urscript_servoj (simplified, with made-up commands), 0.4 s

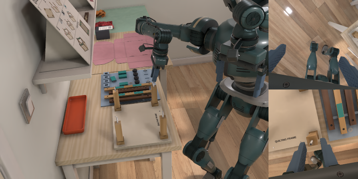R joints 96 72 -80 141 89 -101 102, 328 -277 175, 21 -14 -97, -57 -82 0, 30. L joints 144 33 -120 79 -48 103 -141, 450 214 398, 0 0 -100, 0 -100 0, 110. Torso joints 337. Base. Camera 1086 547 840, -51 -66 -55, -76 65 -8
right: servoj([1.6793, 1.2610, -1.4027, 2.4578, 1.5468, -1.7706, 1.7840])
right: rq_move(186)
left: servoj([2.5218, 0.5770, -2.0913, 1.3798, -0.8383, 1.7956, -2.4650])
left: rq_move(0)
set_torso([0.337])
set_base([0.000, 0.000, 0.0000])

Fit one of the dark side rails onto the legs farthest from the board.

right: servoj([1.5847, 1.4727, -1.4207, 2.2841, 1.5808, -1.6786, 1.4184])
set_base([0.000, 0.000, -0.0001])
